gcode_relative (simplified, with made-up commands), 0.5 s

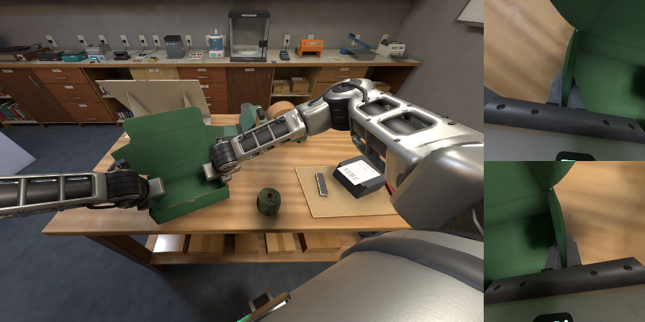R 494 -114 41, 47 1 -88, 1 -100 0, 9. L 495 116 42, 47 0 -89, 0 -100 0, 9. Base. Head -24 46. Camera 114 -33 508, 63 -28 -72, -41 -91 0

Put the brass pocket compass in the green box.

T1 G91 G1 X-0.3 Y0.4 Z-6.8 A-0.2 B-0.1 C0.6 S28.0
T2 G91 G1 X-0.2 Y0.1 Z-6.9 A0.0 B0.1 C0.3 S28.0
